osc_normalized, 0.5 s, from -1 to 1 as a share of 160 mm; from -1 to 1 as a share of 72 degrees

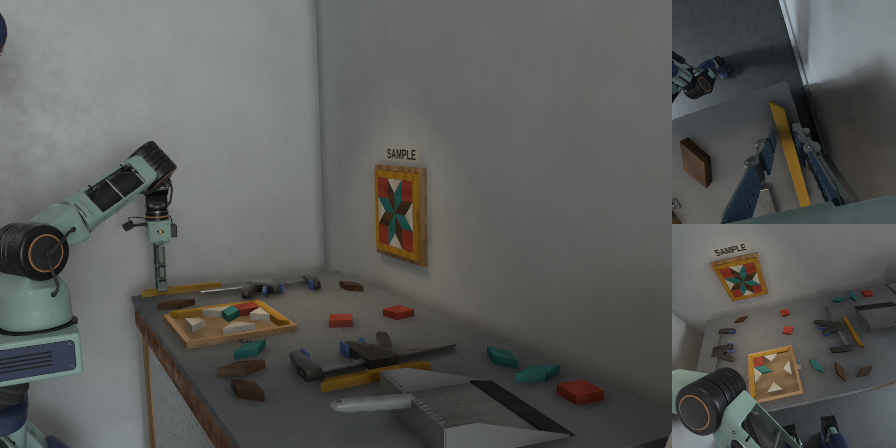R 369 535 36, -1 1 -100, 6 100 1, 31. Base. Camera 12 -1453 472, 41 90 -14, 91 -42 -3

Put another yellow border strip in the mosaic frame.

[0.001, 0.005, 0.018, 0.000, 0.000, 0.000, 0.87, 0.000, 0.000, 0.000]
